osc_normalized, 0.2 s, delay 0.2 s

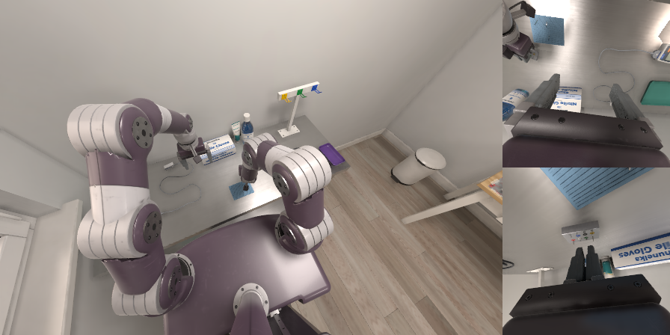R 495 -175 49, 65 -19 -74, 28 96 0, 8. L 463 57 253, 0 0 -100, 0 100 0, 94. Camera 8 -24 857, 50 -18 -85, -33 -94 0

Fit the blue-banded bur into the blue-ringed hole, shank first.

[0.006, 0.015, -0.009, 0.000, 0.000, 0.000, 0.81, 0.000, 0.002, 0.000, 0.000, 0.000, 0.000, -1.00]
